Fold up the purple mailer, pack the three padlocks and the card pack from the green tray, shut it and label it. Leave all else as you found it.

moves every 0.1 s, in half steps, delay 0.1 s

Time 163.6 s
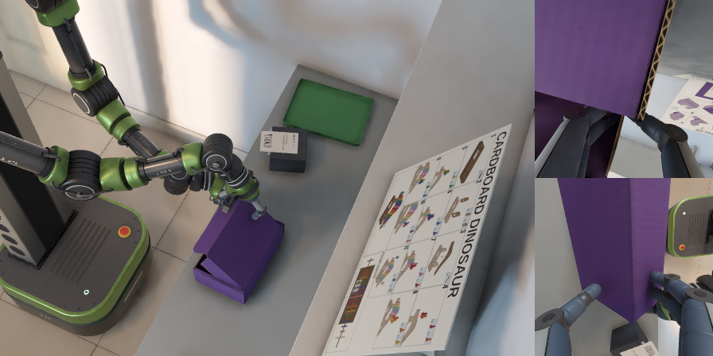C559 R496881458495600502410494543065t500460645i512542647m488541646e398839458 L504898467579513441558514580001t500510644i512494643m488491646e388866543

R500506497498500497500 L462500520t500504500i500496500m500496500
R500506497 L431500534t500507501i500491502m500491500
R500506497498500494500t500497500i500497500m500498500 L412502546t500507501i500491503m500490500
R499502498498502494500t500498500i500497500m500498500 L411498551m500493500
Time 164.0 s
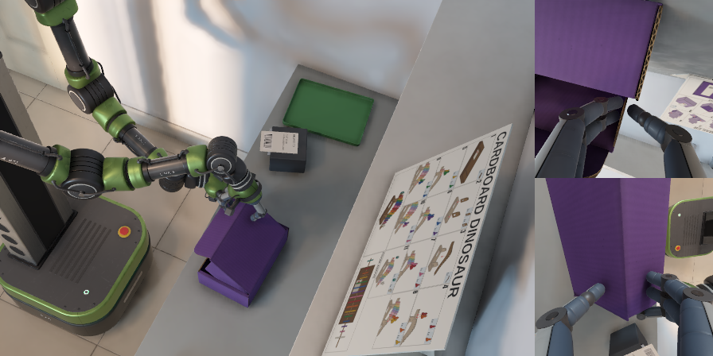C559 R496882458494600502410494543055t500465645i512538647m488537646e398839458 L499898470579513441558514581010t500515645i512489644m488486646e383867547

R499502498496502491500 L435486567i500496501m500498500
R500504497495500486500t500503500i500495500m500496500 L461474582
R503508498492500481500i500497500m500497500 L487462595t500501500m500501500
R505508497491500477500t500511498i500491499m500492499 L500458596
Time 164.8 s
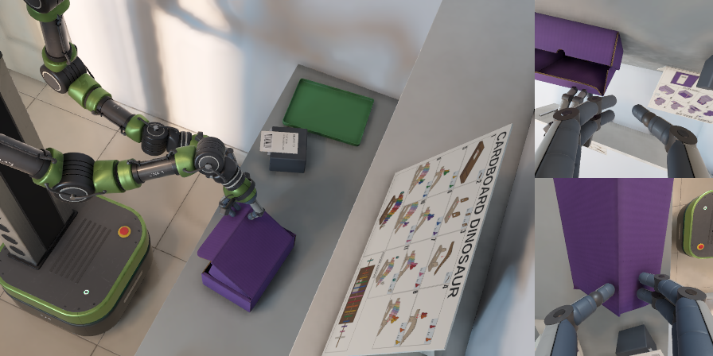C559 R497884457511599495411512543024t500483641i512526645m488522644e390846459 L487890495579514440558514580022t500520645i512482646m488481646e362866563

Rt500495503i500500501m500503502
Rt500490504i500506502m500508503
Rt500489505i500505503m500506503
Ri500505503
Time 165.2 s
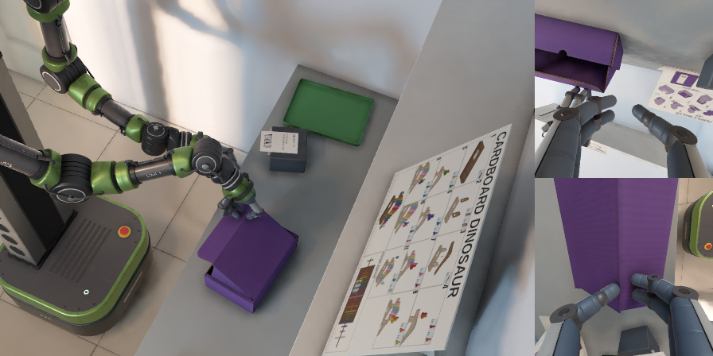C559 R498884457514599494411516543018t500484642i512519644m488519644e389847459 L487890495579513441558514580022t500520645i512482646m488481646e362866563

Ri500505503
Rt500498501i500504503
hold
L497498500
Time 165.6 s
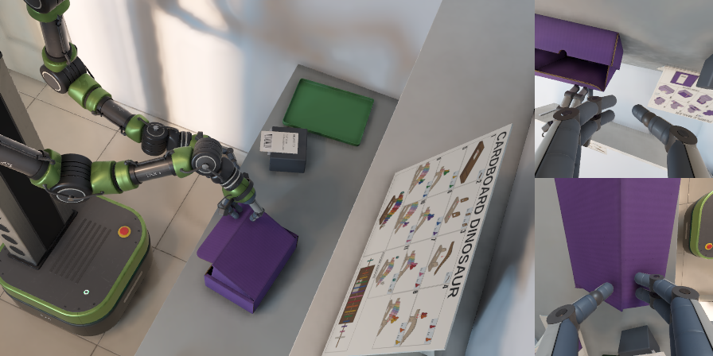C559 R498884457514599493411516543029t500477645i512523647m488523646e389847459 L487890495579513441558514580022t500520645i512482646m488481646e362866563

hold
hold
R500502497499510498500t500497500i500505500m500503500 L514502492494498522500
R503504498498520501500 L530506483484498543500
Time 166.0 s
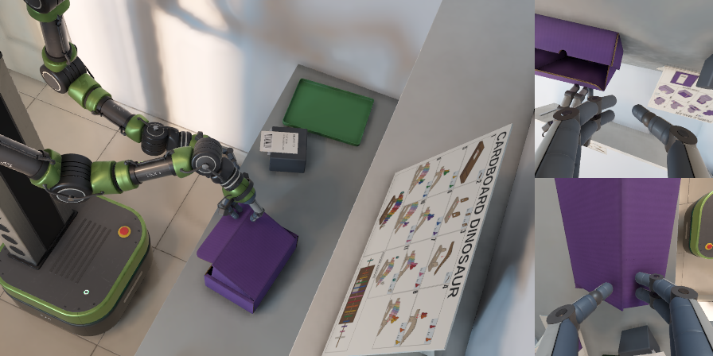C559 R498884457515599493411516544030t500476646i512524648m488523646e389847459 L487890495579514441558514580022t500520645i512482646m488481646e362866563

R505504497499522506500t500494500i500509500m500506501 L545508473477498564500
R508502497504514509500i500508500 L552512466473500576500
R507500495508506514500t500494500i500509499m500506500 L556512462471500583500
R505498497510502515500t500495500i500504499m500507500 L557512459470502588500
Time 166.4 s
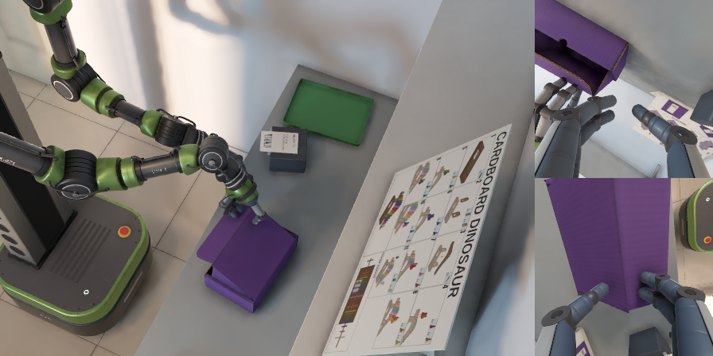C559 R499885456510599493416512553043t500470646i512532647m488528647e393844460 L495893491571535439544546577022t500520645i512482646m488481646e371867557

R504496495509500516500t500494500m500508500 L557512459468502589500
R502496496510500515500t500495500i500502500m500509500 L558510461468502589500
R502496496509500513500t500494500i500504500m500510500 L559510462470500588500
R502496496509500513500t500494500i500505500m500510499 L559512462470500588500
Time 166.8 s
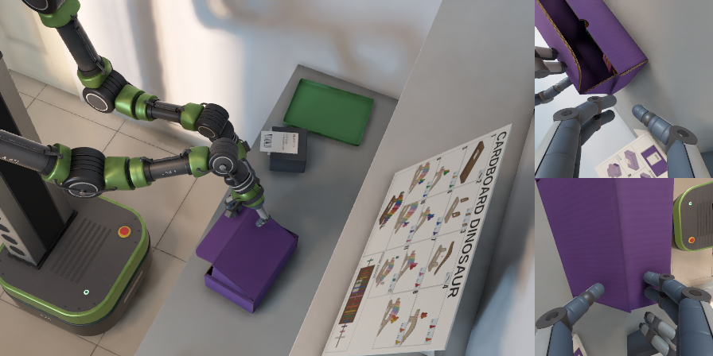C559 R500885455500600499416500554056t500463646i512536647m488537647e398839459 L506896483546554429510576564022t500520645i512482646m488481646e395865545

R502496496508498511500t500494500i500506500m500506500 L554514462474500580500
R502496496508498511500t500495500i500507500 L545516456482500557500
R499498496510500510500t500494500i500508500m500503500 L534518451491500531500
R500496497509500509500t500494500m500503500 L524522444497500512500
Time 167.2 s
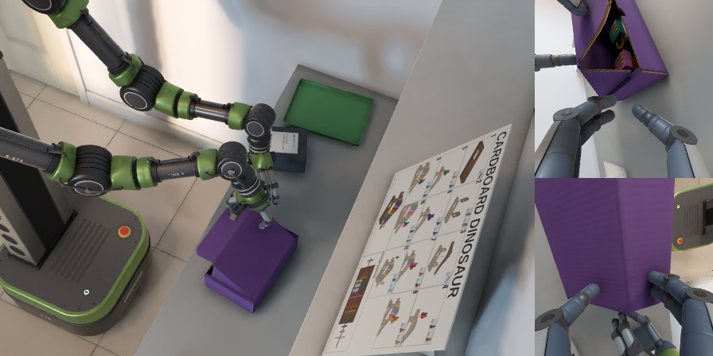C559 R501885455491599505416490553072t500456646i512544647m488545646e404833457 L516900474520557421473581552022t500520645i512482646m488481646e427850537

R498496497507500507500 L516520450
R499496498503500505500 L507512465
hold
R497498500
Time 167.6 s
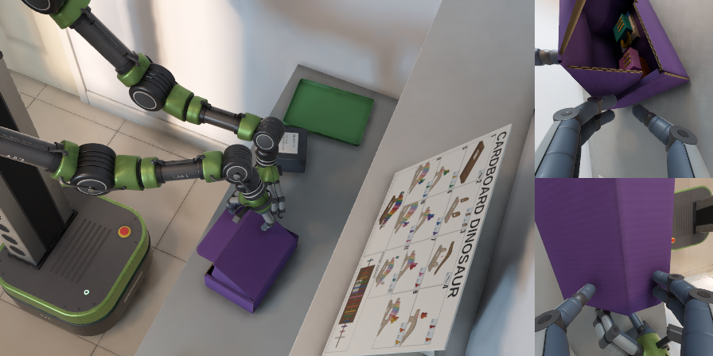C559 R501884455488599508416485553078t500452646i512547647m488547646e406830456 L518903468519557420472581552022t500520645i512482646m488481646e432845533

L497498502
hold
L496500501
L490508497
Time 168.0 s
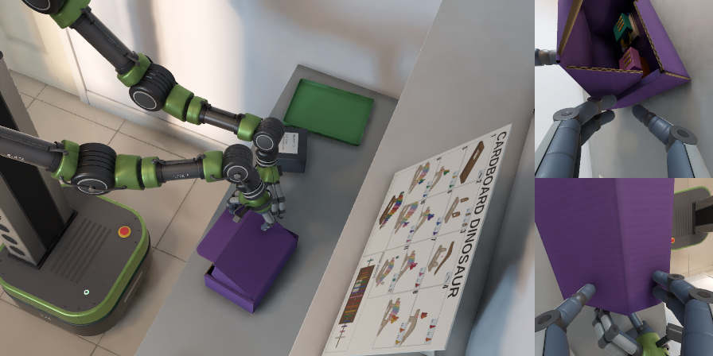C559 R501884455488599508416485553079t500452646i512547647m488547646e406830456 L518903468519557420472581552022t500520645i512482646m488481646e432845533

L489514495
L490518497
L494516499
L497514500500500500500
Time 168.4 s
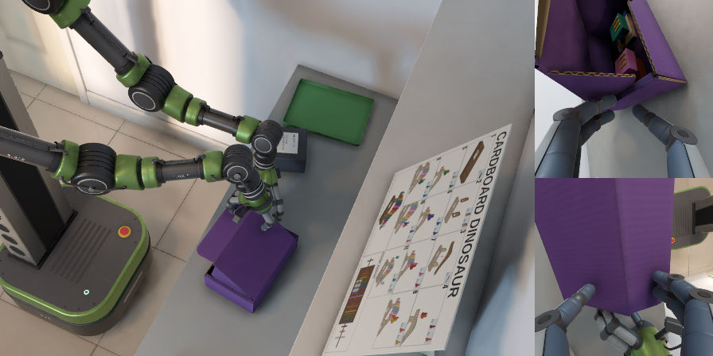C559 R501884455488599508416485553079t500452646i512548647m488547646e406830456 L517906467519558420472581552022t500520645i512482646m488481646e431846533

R496500498498500497500t500501500i500499500m500499500 L497512500
R492502499496500491500t500506500i500495500m500495500 Li500501501
R489506498492500486500t500511499i500491500m500491500 Li500503500
R489510498492500481500t500516498i500487499m500487499 Li500505500
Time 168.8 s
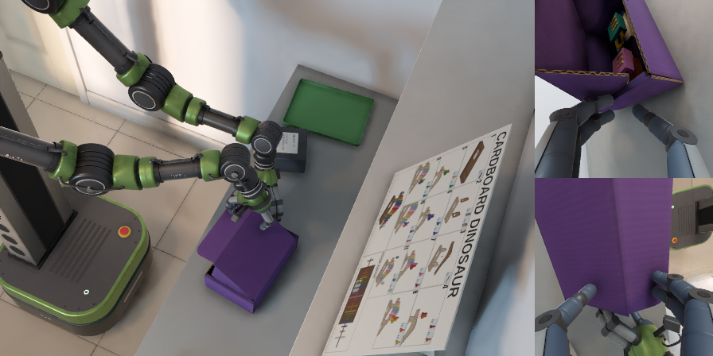C559 R500885455492600506416490553070t500457645i512544646m488544646e403833457 L517907468519557420472581551024t500520645i512477647m488481646e432845533

R492512499489500478500t500498500i500499500m500500501 Li500506500
R494514499488500477500i500503500m500503500 Li500507500
R494514499487500475500t500493501i500503501 Li500508499
R496514498487500475500i500502500m500502500 Li500509499
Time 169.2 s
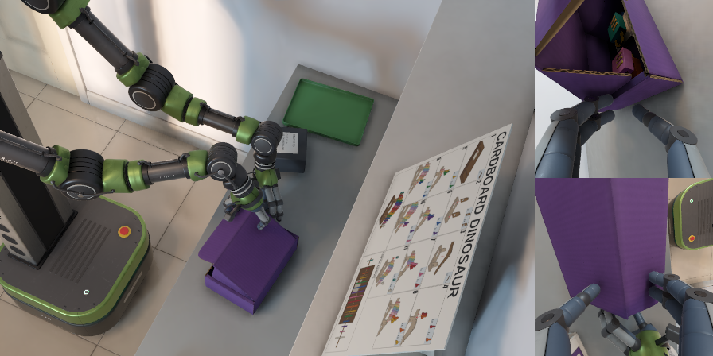C559 R499887455504600500415503553068t500457645i512542646m488542647e397840458 L517907467519557420472581551024t500520645i512477648m488481646e432845533

R496514498487500475500t500502500i500498500m500499500
R499514498487500475500t500507500i500493500m500494500 Li500510498
R499512498488500477500t500513498i500488499m500489499 Li500510498
Rt500516497i500485499m500486499 Li500511497
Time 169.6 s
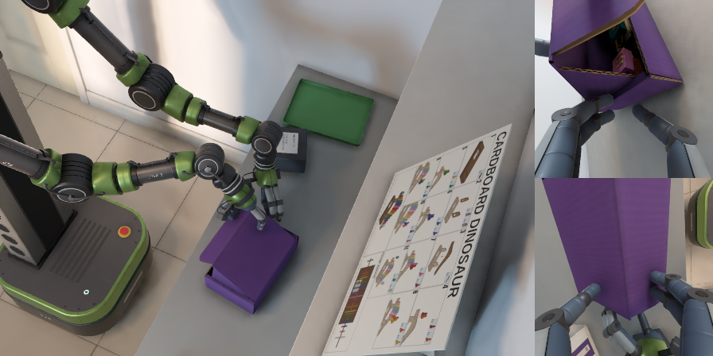C559 R499889455519598492417520553064t500461646i512543647m488542646e390846459 L517907467519557420472581551024t500520645i512477648m488481646e432845533

Rt500495500i500499500m500500501 Li500512497
Rm500504501
R502500499i500505501m500505501 Li500513496
Rm500503500
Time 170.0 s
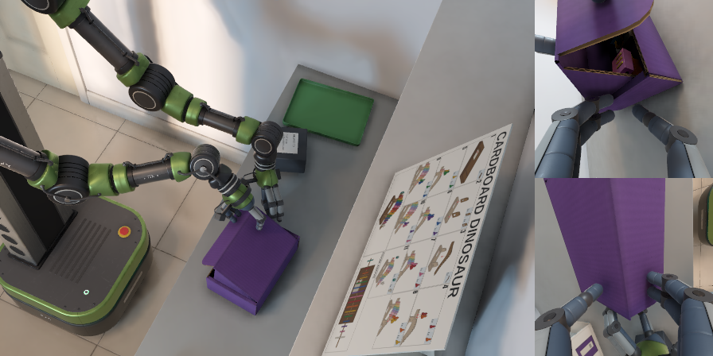C559 R500889454523597490418525552062t500461645i512540646m488540647e387849459 L518907467519557420472581551024t500520645i512478648m488481646e432845533

Li500514496
Li500514496
Ri500499500m500499500 Li500515496
Rm500498500 Li500515495
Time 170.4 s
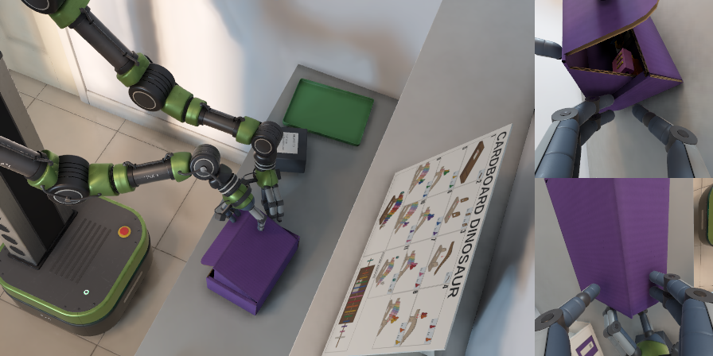C559 R500889454523597490418525552067t500459645i512543647m488542647e387849459 L518906467519557420472581551023t500520645i512478647m488481646e432845533

Rt500498501i500500499m500500499 Li500516495
R500502497500498497500t500498500 L492510503
R501504494499496496500t500499500i500499500m500499500 L490512503i500517495
R501506492497496492500i500498500 L488514504
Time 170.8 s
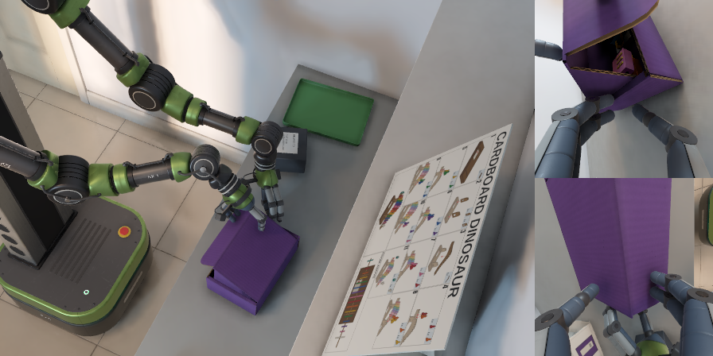C559 R500889454524597490418525551070t500457646i512544646m488543646e387849459 L518907467519557420472581551023t500520645i512478647m488481646e432845533

R501506492496498491500t500502500i500496500m500497500 Li500518494
R503504493496498491500t500504500i500496500 Li500519493
R504500495t500511499i500491500m500491500 Li500521492
R505496494500500500500t500520496i500483498m500483498 Li500522492
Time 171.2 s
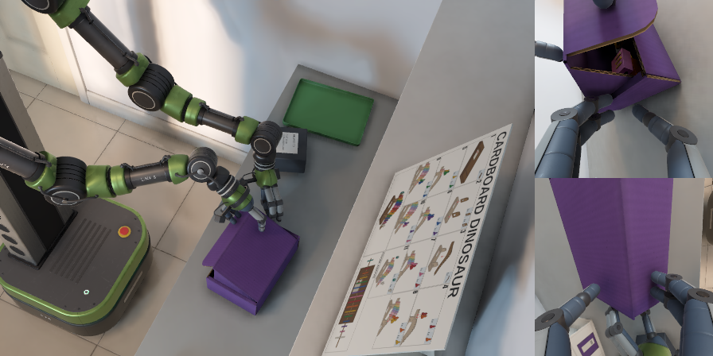C559 R500890454528595489418530550067t500460645i512545646m488543646e385850459 L517907467519556420472582550024t500520645i512476648m488481646e432846533

R509492491502502506500t500525494i500476497m500476497 Li500523492
R510488490503502510500t500513497i500484498m500484498
R511490492503500510500t500488503i500499501m500500501 Li500524491
R507492493501500509500t500481505i500503502
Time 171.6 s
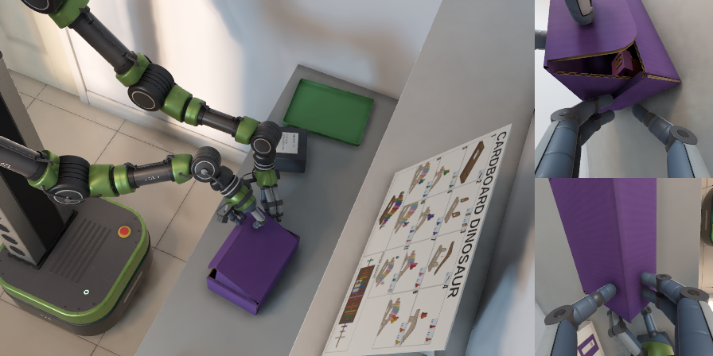C559 R501889453524597490417525550033t500480641i512530645m488530645e387848459 L517907467520556420472582550024t500520645i512477648m488481646e432846533

R505496494i500503502 Li500525490
Rt500496501m500500501 Li500526490
hold
Ri500497500 Li500527490
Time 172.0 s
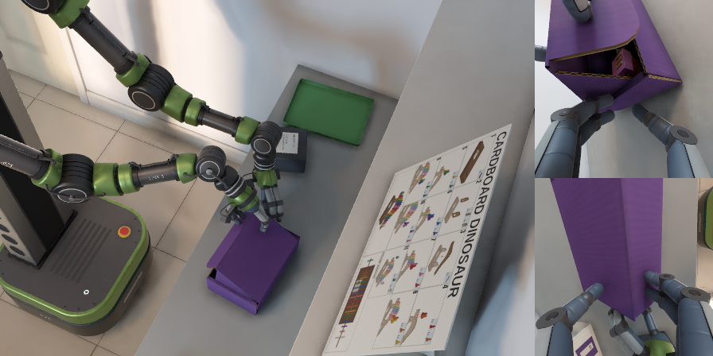C559 R502888452520597490417523551056t500464646i512536647m488536647e390846459 L517907467520556420472582550024t500520645i512477647m488481646e432846533

Rm500497500 Li500527489
Ri500498499m500498499 Li500528489
R499502496t500504499i500496499m500496499 L491516504
R499506496t500507499i500494499m500494499 L489520505i500528488
R503506493 L489522505i500529488
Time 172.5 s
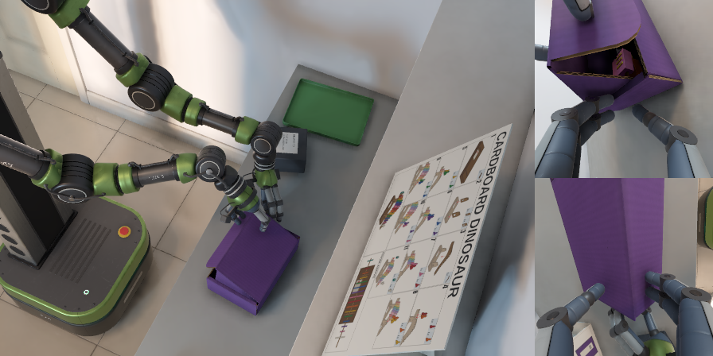C559 R502888452521597490417522551054t500466646i512537647m488537647e390846459 L517907467520556420472582550024t500520645i512478647m488481646e432846533

R505504494t500503499
R507502493497500500500 L488520504i500531487
R509502491496500498500
R509500491 Li500532486
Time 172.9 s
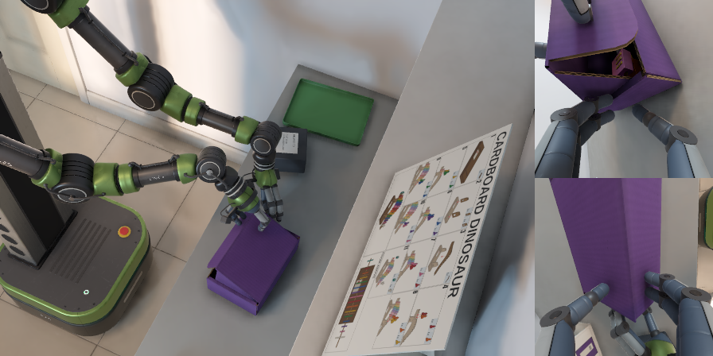C559 R503889452520597490417522551048t500471644i512536647m488536647e391845459 L517907467520556419472582550024t500520645i512477647m488481646e432846533

R509500491497502495500 Li500533486
R507502493495502493500 Li500534485
R507504493494502492500
R505504494495500493500 Li500535484
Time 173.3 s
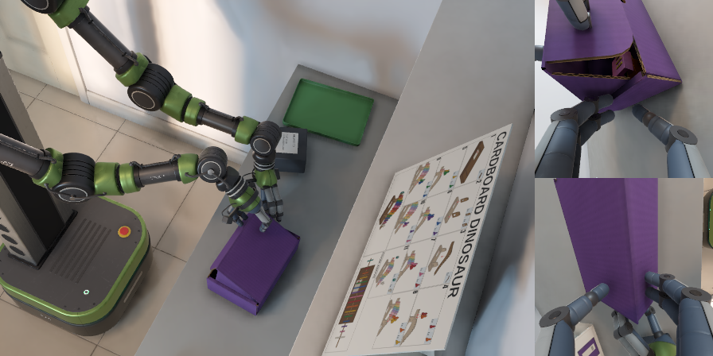C559 R504889452522597488418525551048t500471644i512536647m488536647e391845459 L517907467520556419472582550024t500520645i512477647m488481646e432846533

R504502495497500495500
Li500536483
hold
Li500537483
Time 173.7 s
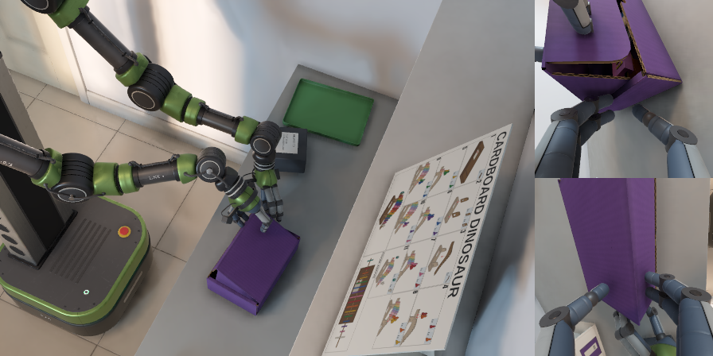C559 R504889451524596487418528550048t500471644i512536647m488536647e390846459 L517907467520555419472582550024t500520645i512478647m488481646e432846533

Li500537482
Li500538482
Li500538481
hold
Li500539480
hold
hold
hold
hold
hold
hold
hold
Li500539479
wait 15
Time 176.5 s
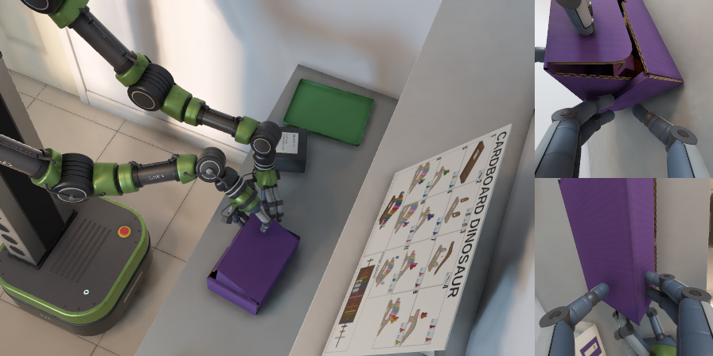C559 R504889451524596487418528550048t500471644i512536647m488536647e390846459 L517907467520555419472582549023t500520645i512479647m488481646e432846533

hold
hold
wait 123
R505504494503500508500
R509508491508500514500
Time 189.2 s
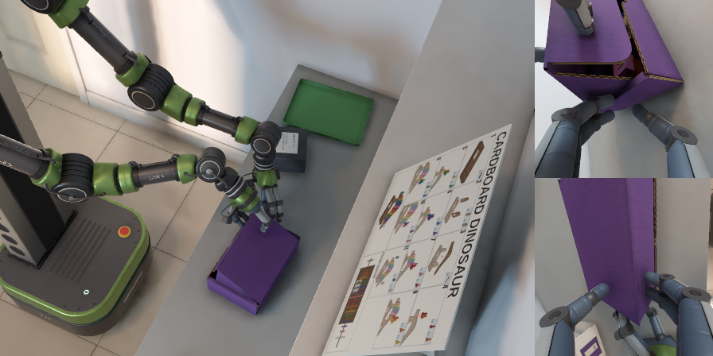C559 R504889451524596487418528550048t500471644i512536647m488536647e390846459 L517907467520555419472582549023t500520645i512479647m488481646e432846533

R512510489511500519500
R512510489512500521500
R510510490512500521500
R507508493510502517500t500501500
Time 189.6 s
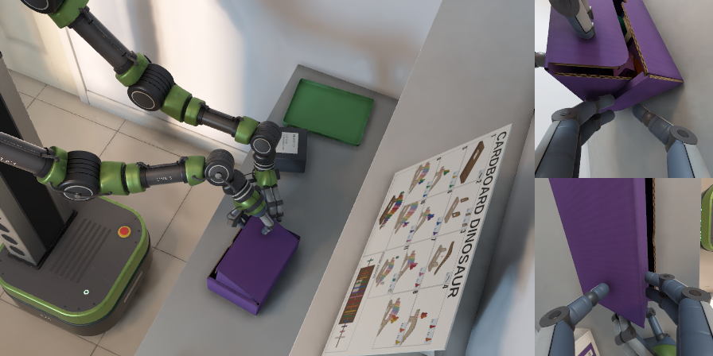C559 R505890451514599493416516551047t500471644i512535647m488536646e397840458 L517907467520555419472582550023t500520645i512479647m488481646e432846533

R504508495504502509500t500502500i500494499m500494499
R500510497499500498500t500503500i500493499m500493499
R496512498496500491500m500492499
R494514499495500489500t500503499i500492499m500492499
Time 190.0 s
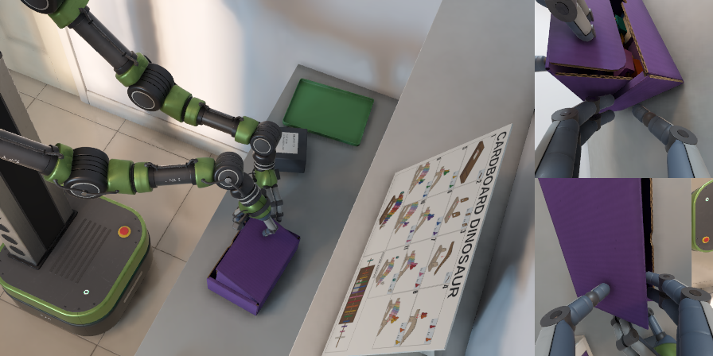C559 R506891450507600496415508552046t500472644i512535646m488536646e401836457 L517907467520555419472582549023t500520645i512479647m488481646e432846533

hold
Rt500504499
hold
hold
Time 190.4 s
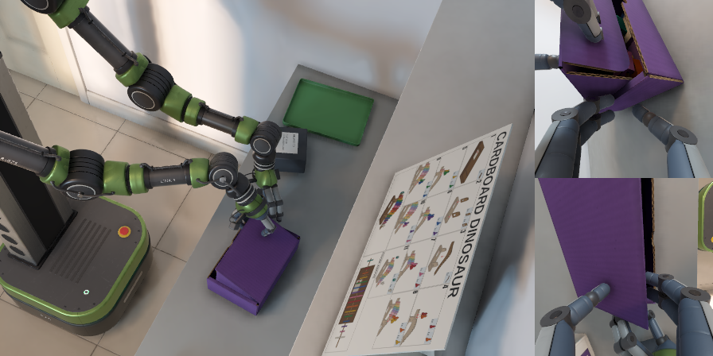C559 R505893451511599494416513552045t500473644i512534646m488535646e398839457 L517907467520555419472582549023t500520645i512479647m488481646e432846533

hold
R499510498497500495500
R497514500493500490500
R494518499491500487500
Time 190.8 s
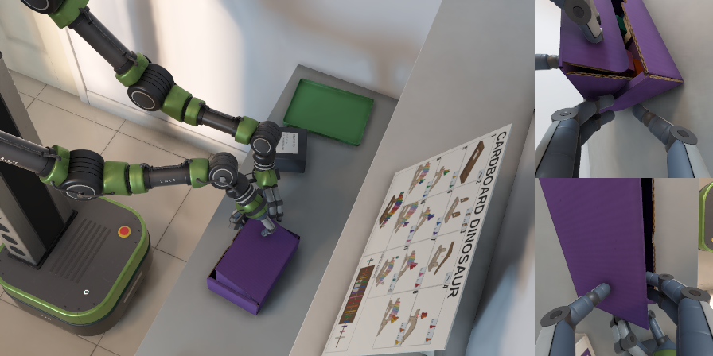C559 R505893451512599494416514552044t500473644i512534646m488535646e398840457 L517906467520555419472582549023t500520645i512479647m488481646e432846533

R493516500493498487500
R488510501505496489500m500492499
R483502500511492492500t500505499i500492499
R481502501512492496500t500502500i500498500m500498500
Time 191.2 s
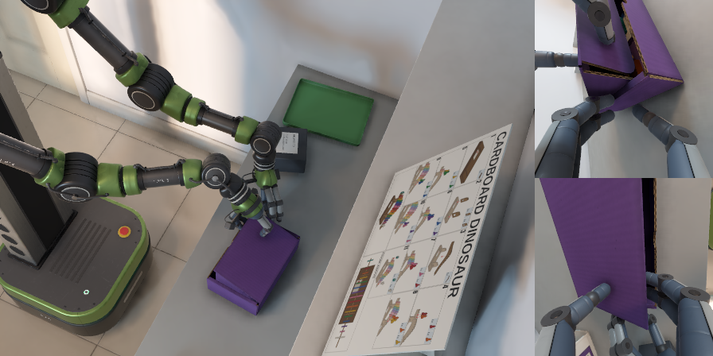C559 R504895451520598491416521551043t500473644i512533646m488534646e392844458 L517907467520555419472582549023t500520645i512479647m488481646e432846533

R481502504t500501500i500502500m500502500
R482504506t500499500i500503500m500504500
R482506506t500501500i500500499m500501500
R481508508501500502500t500500499i500502500m500502500
